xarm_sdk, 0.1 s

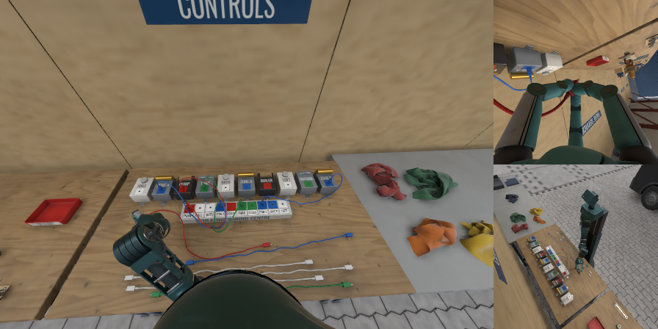R 424 320 162, 52 67 -53, -34 73 59, 4, tips 0 -13 151, 2 1 146, -13 8 152. Base. Camera 110 -13 722, 69 -11 -72, -16 -99 0
arm.set_servo_cartesian([423.7, 319.6, 161.9, 131.7, 37.4, 170.7])
arm.set_gripper_position(24)
arm.move_thumb(0.0, -13.3, 151.5)
arm.move_index(2.4, 1.4, 145.8)
arm.move_middle(-13.1, 7.6, 151.6)
base.move(0.0, 0.0, 0.0)

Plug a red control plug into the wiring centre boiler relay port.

arm.set_servo_cartesian([423.1, 258.6, 168.0, 147.5, 45.4, 181.7])
arm.set_gripper_position(0)
arm.move_thumb(-1.0, 4.7, 140.5)
arm.move_index(-2.5, -1.6, 142.6)
arm.move_middle(7.9, -9.4, 135.6)
base.move(0.1, 0.0, 0.0)
